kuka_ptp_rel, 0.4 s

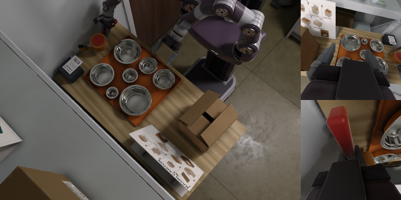R joints 57 57 34 53 -139 -29 -93, 415 -599 932, 39 -2 -92, -2 100 -3, 26. L joints -65 9 36 105 87 -50 -36, 385 -113 1185, 84 0 -54, -1 -100 -1, 94. Torso joints 859. Base. Camera 864 403 2649, -17 -26 -95, -69 72 -7

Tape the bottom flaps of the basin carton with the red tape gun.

R: PTP_REL {A1 -4.20, A2 -8.95, A3 -3.83, A4 10.79, A5 -8.93, A6 -5.01, A7 18.81}
R: GRIP(0.4)
L: PTP_REL {A1 0.00, A2 0.12, A3 -0.05, A4 -0.12, A5 0.06, A6 0.01, A7 -0.10}
